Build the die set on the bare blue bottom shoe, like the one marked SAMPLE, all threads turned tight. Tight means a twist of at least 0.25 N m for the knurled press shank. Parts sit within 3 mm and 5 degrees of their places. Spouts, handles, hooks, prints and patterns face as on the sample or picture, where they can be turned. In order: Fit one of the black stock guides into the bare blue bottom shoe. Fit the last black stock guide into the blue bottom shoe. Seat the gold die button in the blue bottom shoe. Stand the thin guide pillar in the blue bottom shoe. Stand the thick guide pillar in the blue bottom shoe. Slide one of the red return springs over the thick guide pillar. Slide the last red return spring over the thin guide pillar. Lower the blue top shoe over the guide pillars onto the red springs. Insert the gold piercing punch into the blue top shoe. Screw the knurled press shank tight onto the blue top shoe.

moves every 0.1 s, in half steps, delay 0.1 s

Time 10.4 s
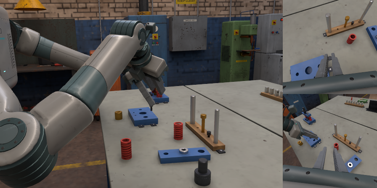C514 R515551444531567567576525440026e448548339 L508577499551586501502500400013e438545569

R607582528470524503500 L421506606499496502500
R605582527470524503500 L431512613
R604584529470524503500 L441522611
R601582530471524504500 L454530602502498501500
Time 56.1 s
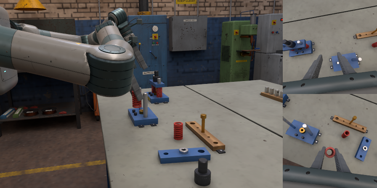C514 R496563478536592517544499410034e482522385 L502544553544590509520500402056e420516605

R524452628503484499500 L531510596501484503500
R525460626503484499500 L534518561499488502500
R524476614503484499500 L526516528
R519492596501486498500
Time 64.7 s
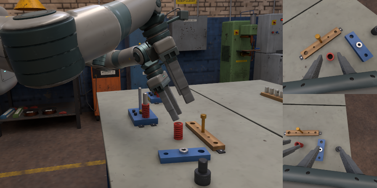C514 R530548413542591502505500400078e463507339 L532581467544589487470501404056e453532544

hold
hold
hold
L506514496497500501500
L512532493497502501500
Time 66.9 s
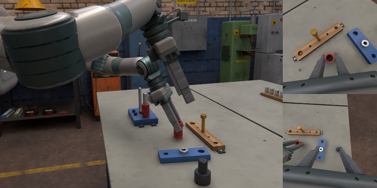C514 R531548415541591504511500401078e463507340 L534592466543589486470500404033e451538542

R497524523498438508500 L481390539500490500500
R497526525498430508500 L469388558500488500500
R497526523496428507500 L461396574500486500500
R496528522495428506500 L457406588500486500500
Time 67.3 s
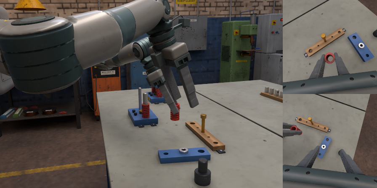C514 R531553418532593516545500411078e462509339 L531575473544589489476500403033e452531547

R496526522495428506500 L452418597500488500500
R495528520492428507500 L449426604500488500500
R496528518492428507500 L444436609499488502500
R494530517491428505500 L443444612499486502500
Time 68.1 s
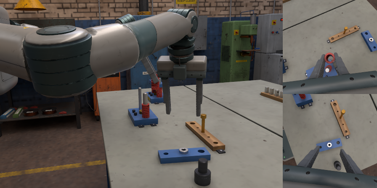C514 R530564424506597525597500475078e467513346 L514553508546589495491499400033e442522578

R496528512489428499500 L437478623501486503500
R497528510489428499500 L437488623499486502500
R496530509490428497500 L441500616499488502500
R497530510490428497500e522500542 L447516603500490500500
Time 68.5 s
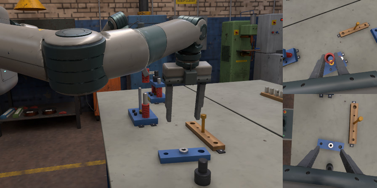C514 R530569426497598520599500517078e471514352 L504550528546589499499499400033e431520593

R499530506491428496500 L459530578500492500500
R500530504491428496500 L475540546500494500500
R500530504492428494500 L488538521
R500530504493428492500 L496524505502498501500
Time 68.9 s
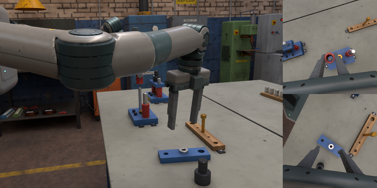C514 R530574427492599512583500556078e474514358 L498555541546589500503499400033e419523604

R500530504493428492500
R500530504493428492500
R502530505494428490500
R503530504495430491500
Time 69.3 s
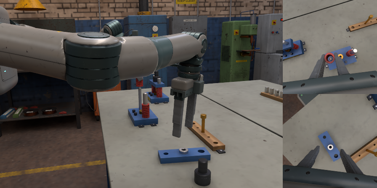C514 R530580428493600504552500586078e476515363 L498558541545589502504500400033e418524604

R503532504496430489500
R501532503498430490500
R501532503498434490500
R500530500499446493500
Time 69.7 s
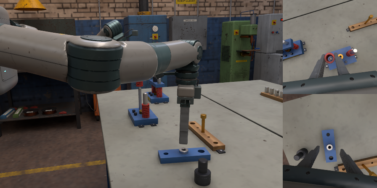C514 R531586429498600500513500599078e476517364 L498558541545589502504500400033e418524604

R500524500500464496500
R498514499501480498500
R498504499501492498500
hold
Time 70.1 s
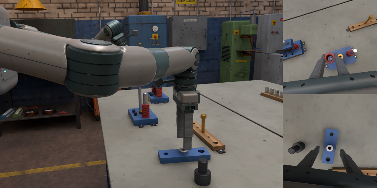C514 R532590429500600500491500600078e476518364 L498557541545589501504500400033e418524604

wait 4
R498498499 L496498498
hold
hold
R496514498 L498502499
R496532498 L499506497
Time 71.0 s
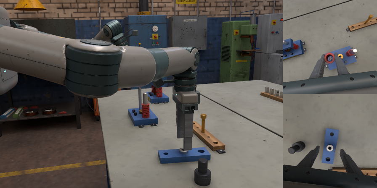C514 R532590428500600500491500600078e476518363 L498558541545589502504500400033e418524604

R496550498 L499514497
R498556499 L498520499
R498550499 L498532499
R498538499 L497546501
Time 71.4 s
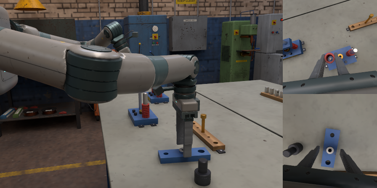C514 R531597428500600500491500600078e475522364 L498560540545589502504500400033e418526604

R497522501500500500500 L498562499
L497574501
R498500499 L498582499
L498582499
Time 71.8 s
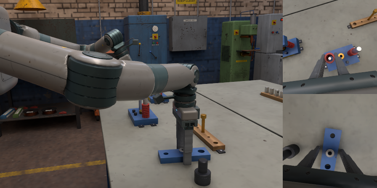C514 R532602428500600500491500600078e475524365 L498570540545589501504500400033e416531604

L496574498
L496562498
L496548500
L498534499
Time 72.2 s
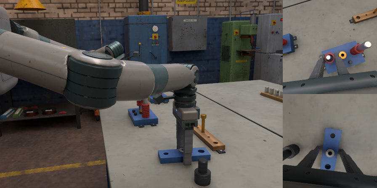C514 R532602428500600500491500600078e475524365 L498583540545589502504500400033e413538603

L498520499
hold
hold
hold
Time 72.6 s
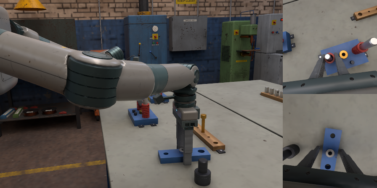C514 R531602428500600500491500600078e475524365 L498588540546589502504500400033e411540602

R497498501500500500460 L497500501498500499512
R497498501500500500460
R497498501500500500460
R498498499500500500490
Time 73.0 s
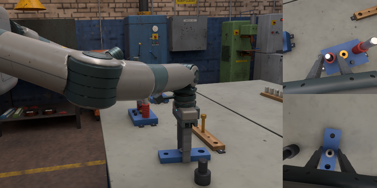C514 R531602428500600500491500600054e475524365 L498588541546589501504499400045e411540603

R497486501500502500490 L496484498
R496468503498506499490 L498464499
R492444521500514500500 L497430501500496500500
R484416550500524500500 L494398504500490500500e531448500
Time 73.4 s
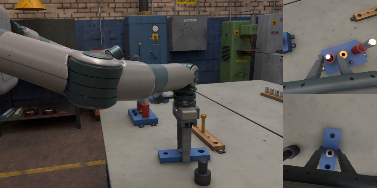C514 R531601428500600499493501600054e475524365 L498585540546589501504499400045e411540603

R474404581501534498500 L480378513501484503500
R466398601501542498500 L463374526501480503500
R463402611500546500500 L442384541501478503500
R461408615500548500500 L424398554499478502500
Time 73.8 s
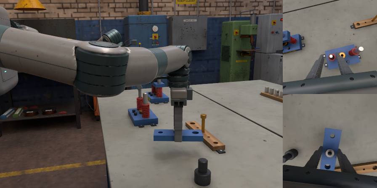C514 R527587441500600500514500599054e478519370 L495566543545589505513500401045e415530604

R460416618500548500500 L410412565499478502500e453436550
R460422618501548498500 L402424572498476504500e437424560
R457426619501548498500 L399434579500476504500
R457428619500548500500 L398446586500476504500
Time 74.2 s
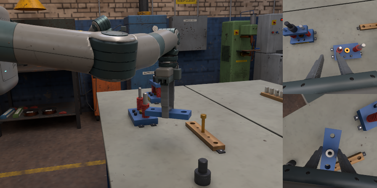C514 R521575461500600499541501591054e483514383 L480551554543590511526499403045e409519612

R458430622500548500500 L406460587500478504500e404446555
R458434622500550500500 L425476585498480504500e402456550
R458438622501550498500 L453494573499484502500e423470534
R457442624501550498500 L486512556499488502500
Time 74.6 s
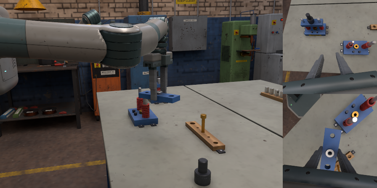C514 R514564482500600499566501575054e486510401 L466545568540590515538499407045e393510622

R457444624501548498500 L506516532
R458450626503548499500e489450617 L511512514
R455460627503548499500e483452621
R455468627503548499500e476460626
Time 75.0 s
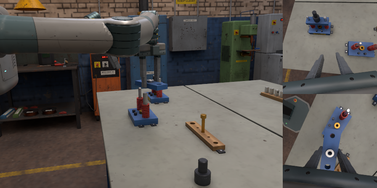C514 R507557504500600499585501553054e485505420 L467547574538591517542499409045e386509624

R455488618501546498500e469482621
R463514602501540498500 L496496498
R474536572501532498500
R486546538500522500500
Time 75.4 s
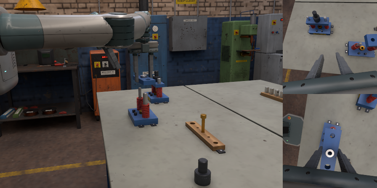C514 R500557524500600499596500529054e480500440 L466547575539591517542499409045e386509624

R494538513502514501500
R496520498
R498502495
hold
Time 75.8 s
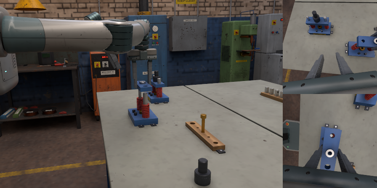C514 R500565527500600499598500521054e479504445 L467547574538591517541499409045e387509624

hold
hold
hold
hold
L497496492
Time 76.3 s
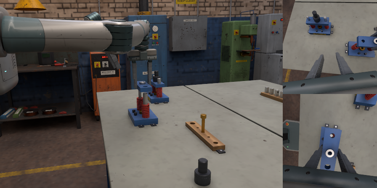C514 R500565527500600499598500521054e479505445 L466547575539591517541499409045e386509624

R496488494
L497496492
hold
hold
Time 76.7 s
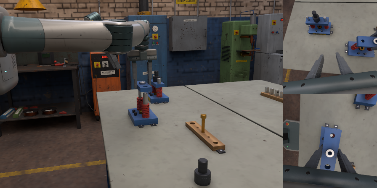C514 R500565527500600500598500521054e479505444 L467547574539591517541499409045e387509624

hold
R497490496
R495492496
R495496493501500498500
R495498493
R495498493
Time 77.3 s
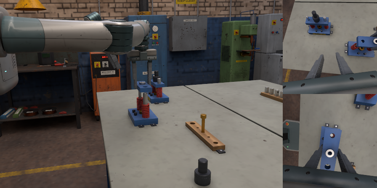C514 R499565527500600500598500521054e479505444 L467547574539591517541499409045e387509624

R495498496
R496500498
R496500498
R496502498
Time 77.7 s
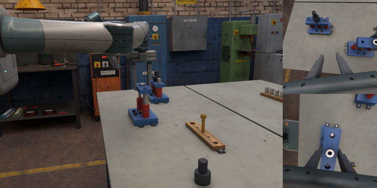C514 R499567526500600500598500521054e479506443 L467547574539591517541499409045e387509624

R497502496
R497504496
R497504496
R497504496
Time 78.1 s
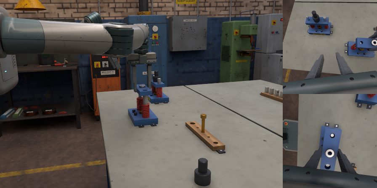C514 R499569527500600500598500521054e479507443 L467547574539591517541499409045e387509624

R497504496
R497504496
R497504496
R497504496
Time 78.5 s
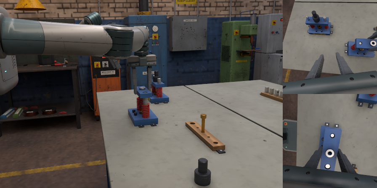C514 R499572526500600500598500521054e479509443 L467547574539591517541499409045e387509624

R497502496
R497502496
R497502496
R497504496
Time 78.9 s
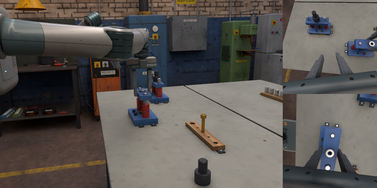C514 R499574526500600500598500521054e479510443 L467547574539591517541499409045e387509624

R497504496
R497504496
R497504496
R497504496
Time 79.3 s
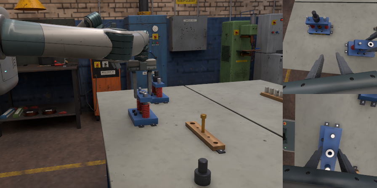C514 R499577526500600500598500521054e479511443 L467547574539591517541499409045e387509624

R497504496
R497504496
R497504496
R497502496
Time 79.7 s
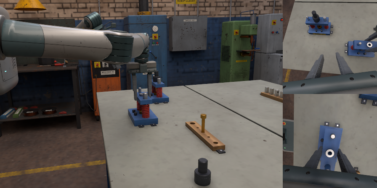C514 R499579526500600500598500521054e479513443 L467547574539591517541499409045e387509624

R497498496
hold
hold
R499490497
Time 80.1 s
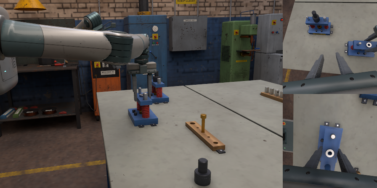C514 R499580526500600500598500521054e478513443 L466547574539591517541499409045e387509624

hold
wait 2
R497498496500500500512 L497496496500500500496
hold
hold
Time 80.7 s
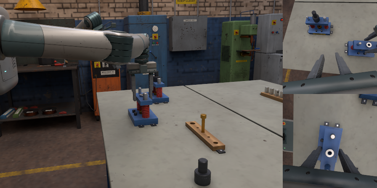C514 R499579526500600500598500521066e478513443 L466547574539591517541499409041e387509624

R497488496
R499468497
R503446481500498500500
R510434456500496500500
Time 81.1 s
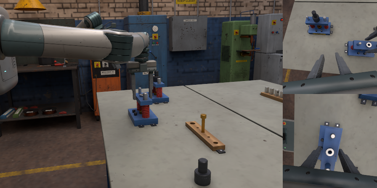C514 R499577526500600500598500521066e479512443 L467547574538591517541499409041e387509624

R519434420500494500500 L505494485
R531444392500492500500 L519492465503504499500
R535460375500490500500 L543494436503508499500
R539472366499490502500 L561500412503514499500
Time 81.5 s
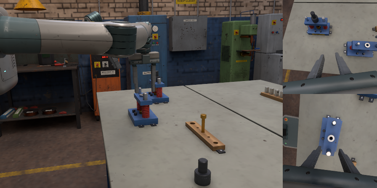C514 R503567514501600500597499525066e482507433 L468547571539591517540499409041e390510623

R538480363499490502500 L574504394501516498500
R538486363499492502500 L578508387502518496500
R536492364499490502500 L579510385502520496500
R536494364500490500500 L579512385500520496500e601510427
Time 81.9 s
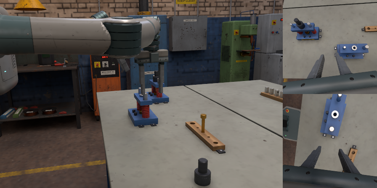C514 R510564491500600500595500530066e486505412 L481548554541590514532500405041e407512614

R537498362498490499500 L579514385500520496500e592512427
R537502362498492499500 L580516388500520496500
R538504363497492501500 L580516388500522496500
R538506363499492502500 L582518389500522496500
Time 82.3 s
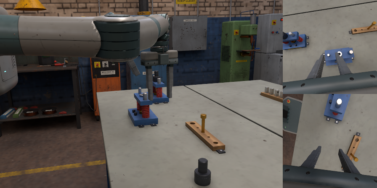C514 R517564468501600500594499535066e485505391 L495551535544590509520500402041e424514601

R538508365499490502500 L582518389500520496500
R538510365500490500500 L583520389500520496500
R538512365500490500500 L583520389500520496500
R538514365500490500500 L584522392500520496500
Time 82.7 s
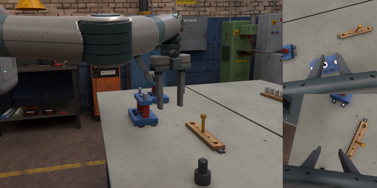C514 R524566445500600500591500541066e481506374 L509554516546589504508500400041e437517587

R537516366498490499500 L583524394500520496500
R536520368498490499500 L586524397500520496500
R536522368498492499500 L586528397500522496500
R538526369500492500500 L589528401498522495500
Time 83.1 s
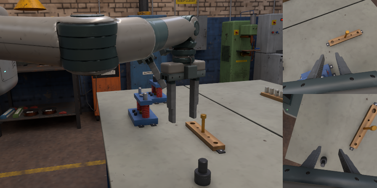C514 R531569422500600500589500546066e475507359 L524559498547588499497501400041e447518571

R536532373500492500500 L590532404498520495500
R534540381500492500500 L592534407498520495500
R524546407498492499500 L594540413498520495500
R517546439 L595544420498520495500
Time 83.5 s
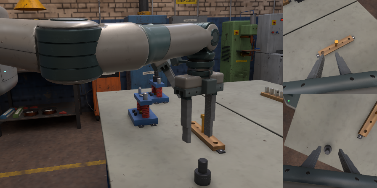C514 R537575400499600500586500550066e470509349 L540565481548588493484500401041e454519554

R505536471 L585544440498516495500
R501520489 L570540461500510496500
L545528482500506496500
L521514493
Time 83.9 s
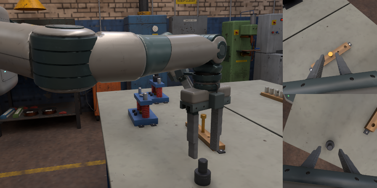C514 R539581394500600500586500552066e468511347 L555572471548587488476501403041e457520536

hold
hold
hold
hold
